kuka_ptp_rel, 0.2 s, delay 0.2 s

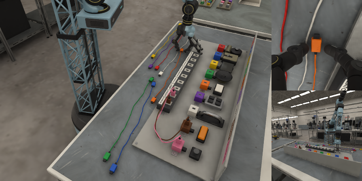R joints -16 43 -15 118 21 23 -5, 617 29 24, -2 -4 -100, 99 -15 -1, 30, tips 0 -28 176, 30 123 159, 0 25 178, -30 124 157. Torso joints 633. Base. Camera 528 -1200 773, -13 71 -69, 98 18 0

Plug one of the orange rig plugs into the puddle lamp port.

PTP_REL {A1 0.03, A2 0.08, A3 0.03, A4 -0.05, A5 0.01, A6 -0.02, A7 -0.01}
GRIP(17.4)
SET_thumb({thumb_x 0.0, thumb_y 3.3, thumb_z 0.3})
SET_middle({middle_x 0.0, middle_y -2.7, middle_z 0.1})
